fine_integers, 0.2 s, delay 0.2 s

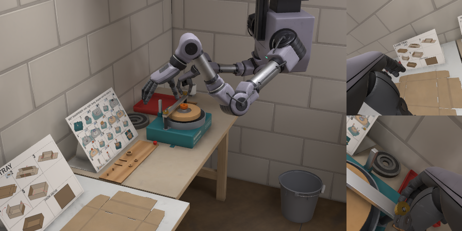R 386 -418 188, 0 1 -100, 89 -47 0, 22, tips 15 27 124, 22 63 125, 5 64 125, -12 43 56, -28 40 51. L 592 425 527, 0 0 -100, -100 0 0, 96, tips 15 12 123, 26 -105 124, 5 -106 125, -16 -106 122, -40 -102 103. Base. Camera 725 1995 1202, -10 -90 -43, -99 12 -1
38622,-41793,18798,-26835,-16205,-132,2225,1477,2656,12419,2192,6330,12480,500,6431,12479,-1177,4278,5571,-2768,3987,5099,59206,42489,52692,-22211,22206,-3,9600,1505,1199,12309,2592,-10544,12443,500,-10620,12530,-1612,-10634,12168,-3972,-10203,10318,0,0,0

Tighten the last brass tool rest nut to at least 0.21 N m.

38724,-41936,18706,-31295,-2737,-21,728,1791,4628,11821,2092,5530,12280,500,5731,12179,-1160,4311,5564,-2749,4004,5087,59273,42468,52732,-22213,22215,-1,9600,1500,1197,12309,2592,-10543,12444,500,-10619,12530,-1612,-10633,12168,-3972,-10202,10318,9,4,1
